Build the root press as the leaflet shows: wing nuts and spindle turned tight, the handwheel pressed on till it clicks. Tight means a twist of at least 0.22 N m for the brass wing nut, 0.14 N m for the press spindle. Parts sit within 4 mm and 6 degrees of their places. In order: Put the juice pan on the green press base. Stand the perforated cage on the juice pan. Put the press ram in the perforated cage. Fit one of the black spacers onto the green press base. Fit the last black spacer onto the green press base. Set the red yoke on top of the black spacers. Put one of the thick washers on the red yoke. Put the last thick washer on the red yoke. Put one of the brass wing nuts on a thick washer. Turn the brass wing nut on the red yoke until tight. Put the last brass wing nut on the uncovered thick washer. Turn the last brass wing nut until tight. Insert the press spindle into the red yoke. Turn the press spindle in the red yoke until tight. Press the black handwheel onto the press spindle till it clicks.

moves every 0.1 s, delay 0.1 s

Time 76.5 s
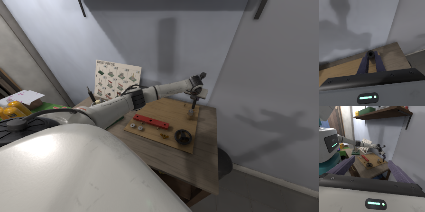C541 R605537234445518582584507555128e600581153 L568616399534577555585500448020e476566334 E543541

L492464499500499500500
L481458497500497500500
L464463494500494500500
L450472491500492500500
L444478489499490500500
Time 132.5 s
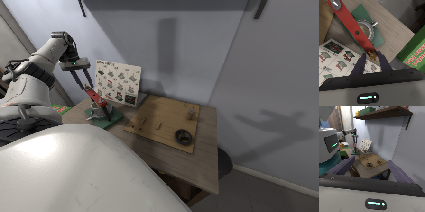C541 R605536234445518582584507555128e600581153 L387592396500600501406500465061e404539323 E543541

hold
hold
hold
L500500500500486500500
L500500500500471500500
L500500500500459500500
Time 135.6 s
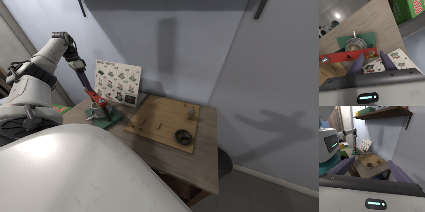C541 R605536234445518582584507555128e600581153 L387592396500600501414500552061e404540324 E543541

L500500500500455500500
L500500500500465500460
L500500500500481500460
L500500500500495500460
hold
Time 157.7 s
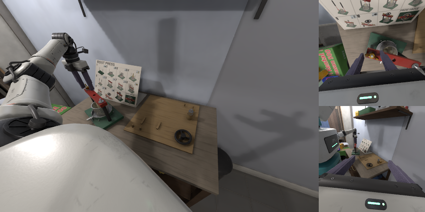C541 R605536234445518582584507555128e600581153 L387593396500600501597500476062e404540323 E543541

L500500500500496500460
hold
L501500499500501500460
hold
hold
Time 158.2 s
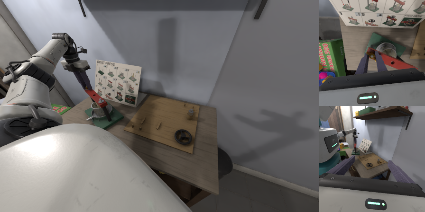C541 R605536234445518582584507555128e600581153 L387593395500600501598500480026e403540323 E543541

L501500501500500500500
hold
hold
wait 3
L501500501500500500510
L501500501500500500506
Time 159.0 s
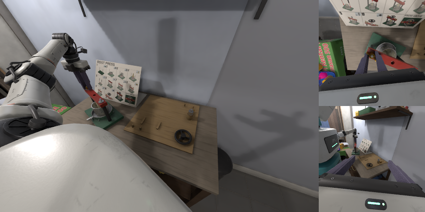C541 R605536234445518582584507555128e600581153 L387593396500600500598500480026e404540323 E543541

hold
hold
hold
hold
L499499499
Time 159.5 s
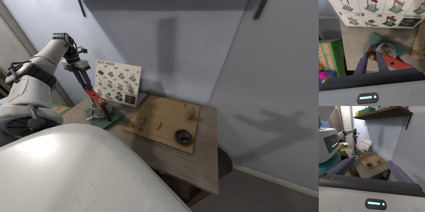C541 R605536234445518582584507555128e600581153 L387593396500600501598500480032e404540324 E543541

L500498499
L500497500500500500468
L500498500500501500500
hold
hold
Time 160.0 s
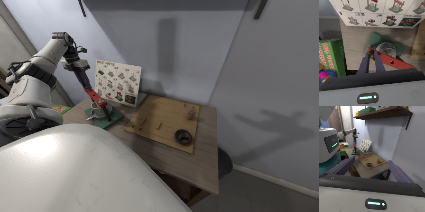C541 R605536234445518582584507555128e600581153 L387592395500600500598500479018e404540323 E543541

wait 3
L500498500
hold
hold
L500498500500512500500
L500498500500523500500
L500498500501527500500
L500498500501526500500
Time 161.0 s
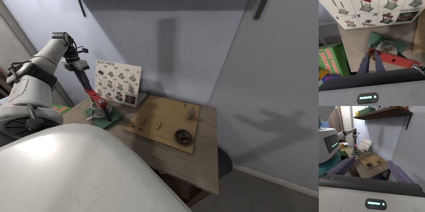C541 R605536234445518582584507555128e600581153 L387592395500600500589500454018e403540323 E543541

L500498500500517500500
hold
hold
hold
L500498500501506501500
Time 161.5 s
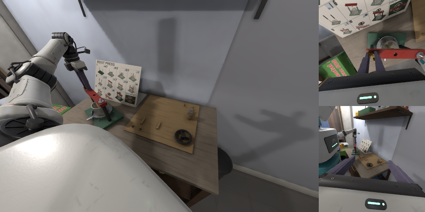C541 R605536234445518582584507555128e600581153 L387592395500600500582500443018e404540324 E543541

L500498500501509501500
L500498500500510500500
L500498500500510500500
hold
hold
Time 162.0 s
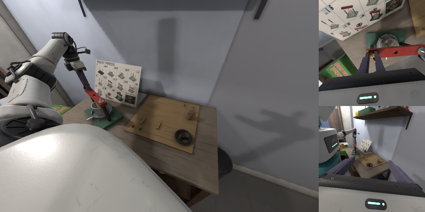C541 R605536234445518582584507555128e600581153 L387592395500600500575500434019e404540323 E543541

L500498501501503501531
hold
hold
hold
hold
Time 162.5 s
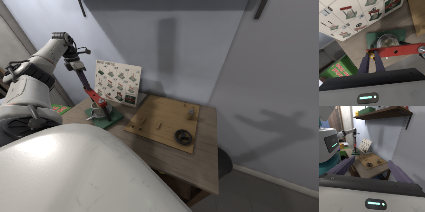C541 R605536234445518582584507555128e600581153 L387592395500600501574500433025e403540323 E543541

hold
hold
hold
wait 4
L499501500
hold
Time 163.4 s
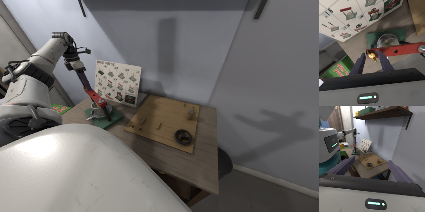C541 R605536234445518582584507555128e600581153 L387592396499600501573501432050e403540323 E543541

L500501500
hold
hold
L500489500
L502477500
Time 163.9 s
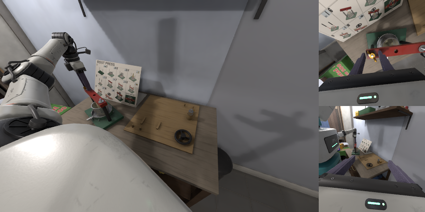C541 R605536234445518582584507555128e600581153 L387592396499600501573501432050e404540323 E543541

L512468500
L523466501501499500490
L532476504504499501500e493496495
L539490504506499502500e482492485
L544497503508499502500e478487480
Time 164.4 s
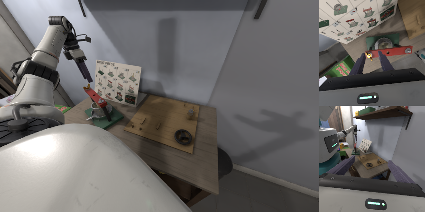C541 R605537234445518582584507555128e600581153 L398577397498600506574506433049e403538323 E543541

L550498505513498501500e477481477
L555499505517498500500
L559501504520498498500
L562503505523498497500
L564503505524499494500
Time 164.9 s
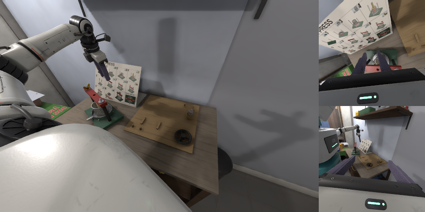C541 R605536234445518582583507555128e600581153 L427576399494593536576527441040e393528312 E543541

L565502505524500492500
L565501504522500490500
L565503503519501487500
L565505503515501486500
L564507502510501486500
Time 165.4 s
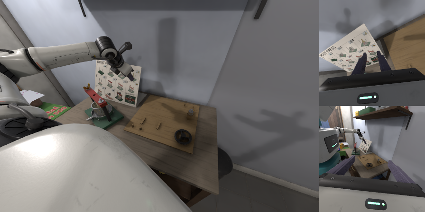C541 R605536234445518582584507555128e600581153 L466577402510569572583534456040e395531315 E543541

L563511501503502487500
L561514500497502488500
L560517500492501491500e539534530
L559519499487500493500e548532530
L558523497483499496500e557529528
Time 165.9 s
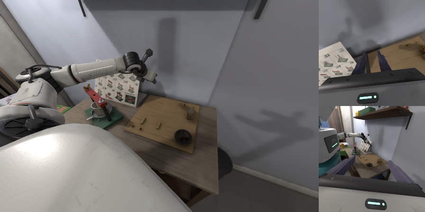C541 R605536234445518582584507555128e600581153 L500585401524572565587513453040e415549330 E543541

L556526494479499500500
L555528491477499503500
L554529486477499506500
L549528483479499508500e575497508
L544527482481499509500
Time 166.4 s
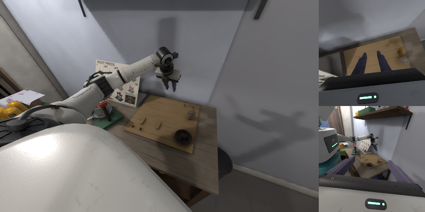C541 R605536234445518582584507555128e600581153 L530601395516594530588500453040e455556340 E543541

L543528480486499507500
L544531478492499504500
L542532478497500502500
L539531478
L532526481
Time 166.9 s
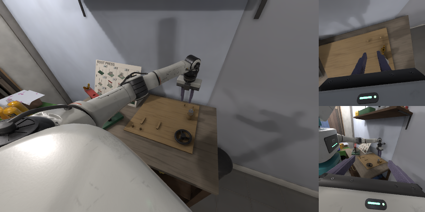C541 R605536234445518582584507555128e600581153 L551616384508599515588500453040e484556333 E543541

L523519486
L513510492
hold
hold
hold
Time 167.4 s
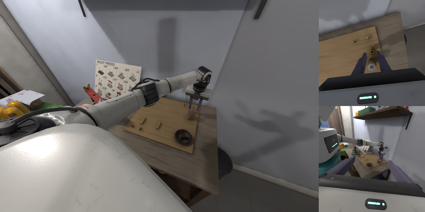C541 R605536234445518582584507555128e600581153 L560623379508598516588500453040e489558330 E543541

L501508501
L501516502500499500500
L501520502
L501521502
L501520501
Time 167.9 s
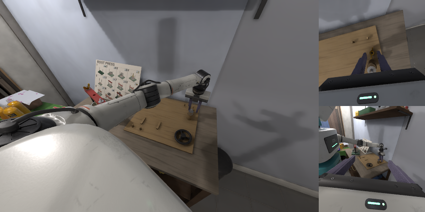C541 R605536234445518582584507555128e600581153 L560631380508598516589500454040e492560328 E543541

L500516502
L500509501
hold
hold
L500500501499499500460
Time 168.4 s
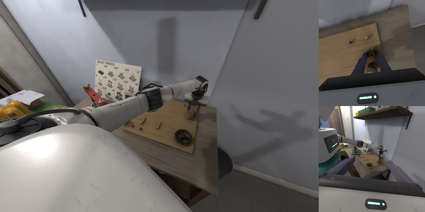C541 R605536234445518582584507555128e600581153 L561635380508598516589500454040e493562327 E543541

hold
L500500500500500500500
hold
hold
L500500500
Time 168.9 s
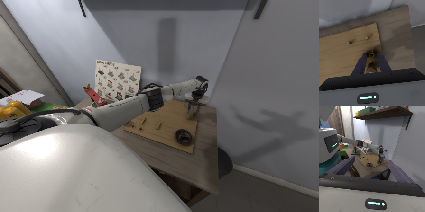C541 R605536234445518582584507555128e600581153 L560635380508599515589500454040e494561327 E543541

hold
hold
hold
hold
L500489500
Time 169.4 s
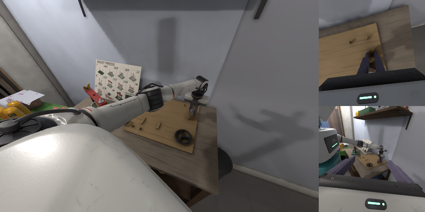C541 R605536234445518582584507555128e600581153 L560635380508599515589500454018e494561327 E543541

L498478502
L488472510500498500500
L476471518500496500500
L462475521500494500500
L451481520499493500500
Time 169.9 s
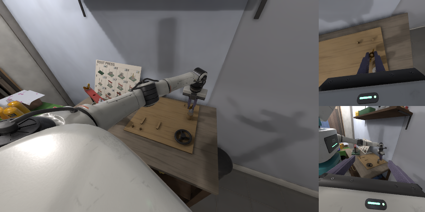C541 R605536234445518582583507555128e600581153 L550621387507598516591500460018e483557333 E543541

L445484513499492500500
L444483507500490500500
L443483503500489501500
L443483502499489501500
L443482500499489500500e453499500
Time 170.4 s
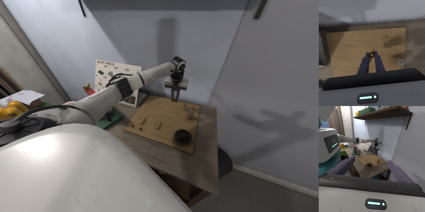C541 R605536234445518582583507555128e600581153 L519612391504598518597500477018e454557340 E543541

L443482497499488500500e453497497
L444482493499487500500
L445481490499487500500
L446480487499487501500
L446481483499487501500
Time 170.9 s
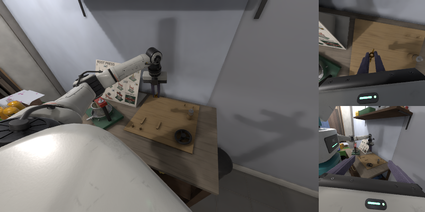C541 R605536234445518582583507555128e600581153 L488601387500598518600499501018e427553336 E543541

L447481481499487500500
L448480479499488500500
L449480478499488500500
L449480478499488500500
L448480479499489500500
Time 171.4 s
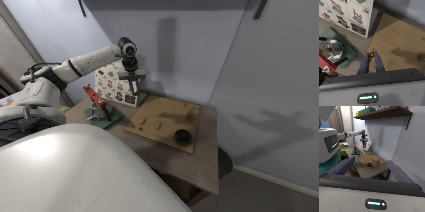C541 R605536234445518582583507555128e600581153 L459590376496598518597500525018e401538321 E543541

L448480479499490500500
L448481479499490500500
L448482480500491500500e476473456
L450487482500493500500
L455494486499494500500
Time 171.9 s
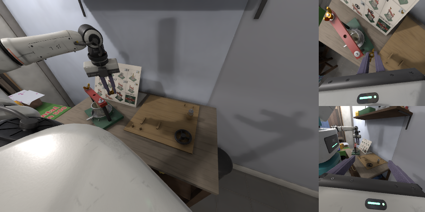C541 R605537234445518582583507555128e600581153 L433581366494598517592499540018e386521297 E543541

L470506491499496501500
L486515497
L496512499
hold
hold
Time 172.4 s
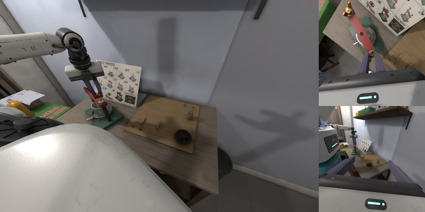C541 R605537234445518582584507555128e600581153 L421585362492599515590500544018e384519291 E543541

hold
L500500501
L500502501
L500505500
L500506500501500499500
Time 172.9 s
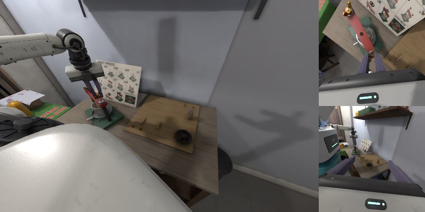C541 R605537234445518582584507555128e600581153 L422586363492598515590500544018e384519291 E543541

L500505500
L500504500
L501505500
L501505500
L500505500
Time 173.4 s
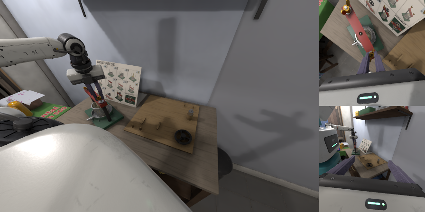C541 R605537234445518582584507555128e600581153 L422589363493598516590499544018e383519290 E543541

L500505500
L500505500
L500505500
hold
hold
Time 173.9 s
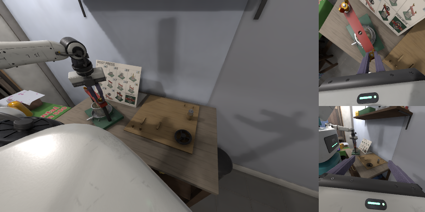C541 R605537234445518582584507555128e600581153 L422591363493598516590499544018e383519291 E543541

L500502501500500500540
L500502501500500500540
L500502501500500500540
L500502501500500500540
L500501500500500500531
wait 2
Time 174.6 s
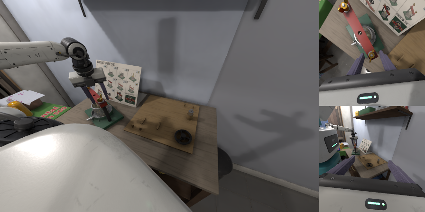C541 R605537234445518582584507555128e600581153 L422591363493598516590499544062e383519291 E543541

hold
L499499500500492499500
L499498500499475496500
L500498500498464493500e502502506
L501499500498460493500
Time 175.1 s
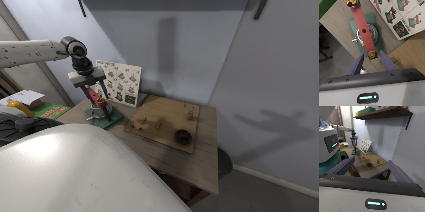C541 R605537234445518582584507555128e600581153 L421590363495599512565495576062e384519292 E543541

L501499501499459494500
L500499500498459494500e501502504
L500499500497460495500
L500500500497460496500
L500501500497459497500
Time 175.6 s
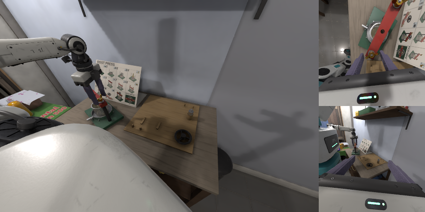C541 R605536234445518582584507555128e600581153 L422590363498600505500495600062e385519295 E543541

L500502500497459497500
L500502500497459497500e502501505
L500502500499459499500
L500502500500468500460
L500501500500484500460
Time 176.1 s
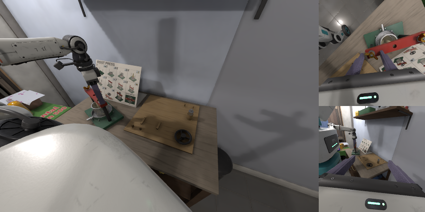C541 R605536234445518582584507555128e600581153 L422591363500600500433500574062e386518297 E543541

L500500500500496500460
hold
L500500500500501500460
L500500500500501500461
hold
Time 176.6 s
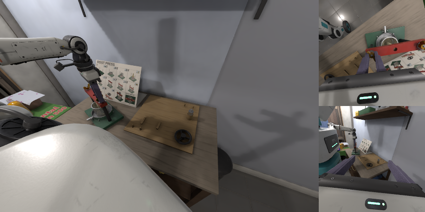C541 R605537234445518582584507555128e600581153 L422591363500600500430500572019e386518297 E543541

hold
hold
L500500500500514500500
L500500500500529500500
L499500500500541500500e498507500
L499500500500549500500
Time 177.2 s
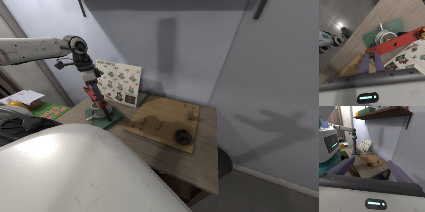C541 R605537234445518582584507555128e600581153 L422591363500600500463500593018e386519297 E543541

L499500500500553500500
L499500501500554500500
L499500501500554500500e499506501
L499500501500553500500
L499500501500553500500
